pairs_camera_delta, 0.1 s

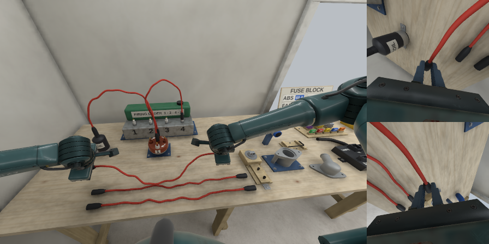R 158 135 517, 27 44 85, -2 -88 47, 17. L -362 176 471, -42 49 76, 13 86 -49, 17. Base. Camera 501, 0 -82 -58

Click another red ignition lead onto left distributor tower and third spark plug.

R: position x=-33 y=-20 z=+3 rotation rx=+5.0 ry=-4.6 rz=+11.5 grip=-17 | L: position x=+21 y=-22 z=+6 rotation rx=+8.0 ry=+3.7 rz=-7.9 grip=-17 | base forward=+0 left=+0 turn_left=+0.0
